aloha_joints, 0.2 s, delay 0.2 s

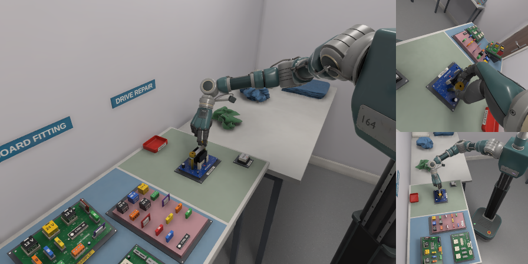R joints -32 59 26 79 103 -73 -91, 308 -513 105, 0 -1 -100, 54 84 -1, 18, tips 16 31 124, 24 64 125, 6 63 125, -10 42 56, -22 42 51. Torso joints 889. Base. Camera 542 304 681, -21 -82 -53, -97 24 1
[-0.553, 1.034, 0.447, 1.372, 1.804, -1.273, -1.590, 0.18, 0.016, 0.031, 0.124, 0.024, 0.064, 0.125, 0.006, 0.063, 0.125, -0.010, 0.042, 0.056, -0.022, 0.042, 0.051, 0.889, 0.000, 0.000, 0.000]

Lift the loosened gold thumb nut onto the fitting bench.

[-0.011, 1.145, -0.103, 1.148, 1.676, -1.745, -2.336, 0.03, 0.015, 0.049, 0.118, 0.023, 0.055, 0.122, 0.006, 0.055, 0.122, -0.010, 0.042, 0.057, -0.021, 0.042, 0.050, 0.889, 0.000, 0.000, 0.001]
